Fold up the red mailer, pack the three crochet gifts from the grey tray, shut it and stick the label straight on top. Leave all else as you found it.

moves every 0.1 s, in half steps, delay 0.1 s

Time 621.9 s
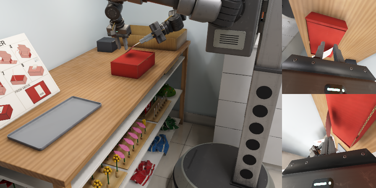C526 R497593599412544484546586480000e574552678 L474595579514594531409500540028e476513497

R512532497e524560495
R515532492e525566491
R517534492e529568491 L502502504
R515534494e529566487 L511512525
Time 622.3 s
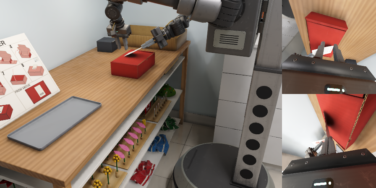C526 R499600598412544484546586481000e579563677 L474595579514594531409500540028e476513497

R512534497e527558487 L522524554
R508534497e523552486 L533540581
R506530499e519542486 L538548594
R504518500e511526491 L542554588
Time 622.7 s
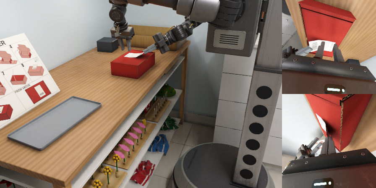C526 R501607597412544484546586480000e584575675 L479601591514594531409500541028e477517507

Re504512496 L536550571
L522536540
L510522515
L500514500
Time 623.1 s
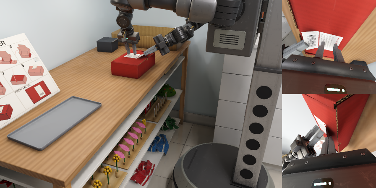C526 R502608597411543484546587480000e586578674 L485610603514594531409500540028e482524522

L500512498
hold
hold
R500496500500500500512
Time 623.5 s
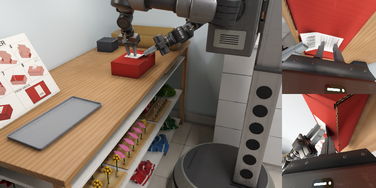C526 R502608597411543484546587480000e586578674 L485611603513594532408500540028e481525522

R502492500
R508490497
R520490496
R536490500
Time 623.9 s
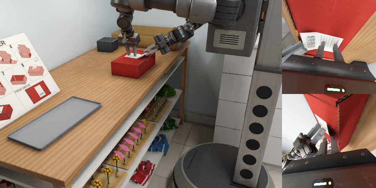C526 R503607597411543484546587481013e586578674 L485611603513594532408499540028e481525522

R549488507e537518508
R543482526497502492500e518450536 L502498498
R531478547495504487500 L502490498
R522476560494506481500e472314559 L508484497
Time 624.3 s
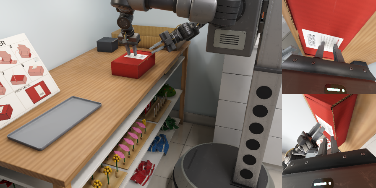C526 R511603600412546484548585479013e591577677 L486611603513594531409500540028e481525522

R522482558495506476500e462304538 L515484492
R522482558497506474500e468320518 L521486490
R520484558497508472540e476342503 L525490487
R519478562497510468540 L531500487
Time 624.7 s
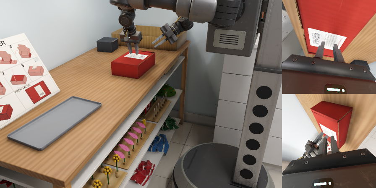C526 R516599611419557485559577474013e586544686 L489608601514594531409500540028e481523521

R517470567498512462540 L535510486
R513466567500514458540 L523516489
R511464565501514456540 L510516495
R509464561503512457540 L500516498
